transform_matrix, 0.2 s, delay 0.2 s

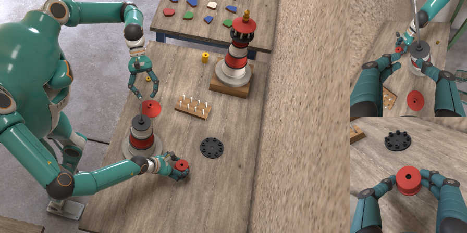R 639 -88 37, 60 49 -64, 64 -77 0, 48, tips 0 -33 145, 12 31 146, -12 33 147. L 462 42 286, 37 -64 -68, -93 -27 -25, 31, tips 0 24 145, 12 -24 147, -12 -24 147. Base. Camera 730 -881 1504, -9 57 -82, 97 22 4
right matrix: 0.491 0.636 0.596 0.639 0.406 -0.772 0.489 -0.088 0.771 0.002 -0.637 0.037; gripper: 0.048; thumb: 0.000 -0.033 0.145; index: 0.012 0.031 0.146; middle: -0.012 0.033 0.147
left matrix: 0.022 -0.930 0.367 0.462 -0.723 -0.268 -0.637 0.042 0.691 -0.251 -0.678 0.286; gripper: 0.031; thumb: 0.000 0.024 0.145; index: 0.012 -0.024 0.147; middle: -0.012 -0.024 0.147
base: 0.000 0.000 0.000

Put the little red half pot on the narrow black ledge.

right matrix: 0.490 0.642 0.589 0.639 0.412 -0.766 0.493 -0.089 0.768 0.002 -0.640 0.077; gripper: 0.033; thumb: 0.000 -0.019 0.142; index: 0.012 0.023 0.145; middle: -0.012 0.021 0.145
left matrix: 0.290 -0.834 0.469 0.526 -0.688 -0.522 -0.504 0.092 0.666 -0.176 -0.725 0.271
